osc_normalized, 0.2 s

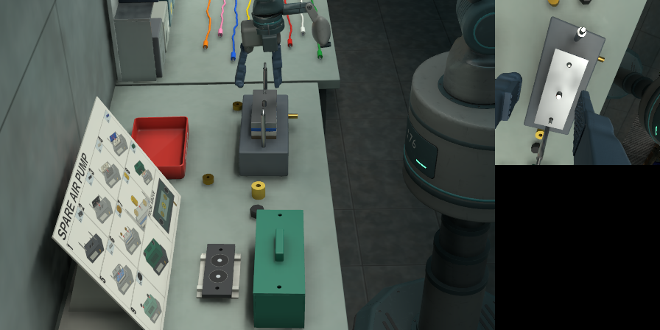R 453 -168 175, -8 1 -100, -95 29 8, 68. Camera 965 1348 1146, -22 -77 -60, -95 30 -2

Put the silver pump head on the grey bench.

[-0.015, 0.076, -0.078, -0.001, 0.006, -0.051, -0.51]
